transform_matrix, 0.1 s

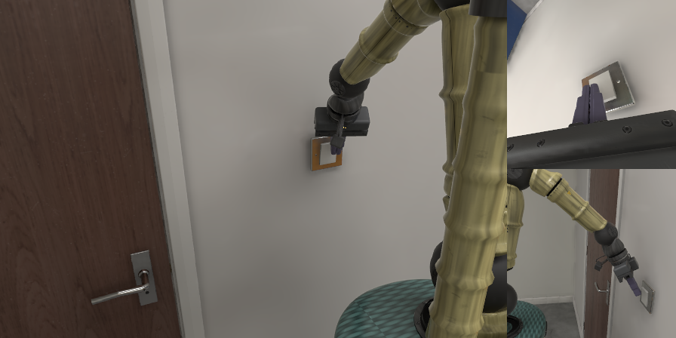R 511 -25 1266, 50 -17 -85, 36 93 2, 0. Camera -311 433 1635, 87 -27 -41, -32 -95 -5
matrix: -0.790 0.358 0.498 0.511 0.313 0.934 -0.174 -0.025 -0.528 0.019 -0.849 1.266; gripper: 0.000

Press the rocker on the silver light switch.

matrix: -0.788 0.359 0.501 0.523 0.312 0.933 -0.178 -0.026 -0.531 0.016 -0.847 1.267; gripper: 0.005
